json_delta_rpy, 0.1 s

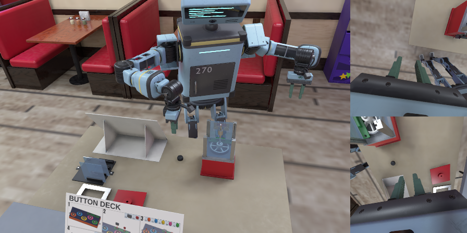R 495 -283 321, 0 0 -100, 93 -36 0, 23. L 376 366 345, 16 -7 -99, -42 -91 0, 36. Base. Camera 1439 -381 1074, -81 9 -58, 14 99 -5

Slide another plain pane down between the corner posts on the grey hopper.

{"right": {"position": {"x": -4.5, "y": -23.3, "z": 0.0}}}
